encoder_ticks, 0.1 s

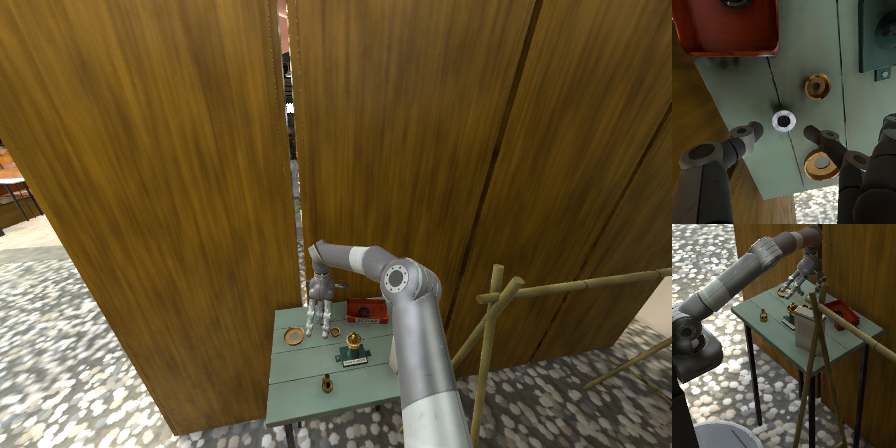R joints 18 56 47 71 -63 83 -158, 722 90 59, -3 1 -100, -96 28 3, 54, tips 0 -40 176, 30 125 157, 0 37 178, -30 124 157. Torso joints 752. Base. Camera 31 143 776, 90 -14 -42, -15 -99 0
2252,2689,2579,2859,1331,2990,246,54,0,-40,176,30,125,157,0,37,178,-30,124,157,752,0,0,2048

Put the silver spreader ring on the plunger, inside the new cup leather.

2254,2694,2577,2864,1331,2980,252,54,0,-40,176,30,124,158,0,37,178,-30,124,157,752,0,0,2048
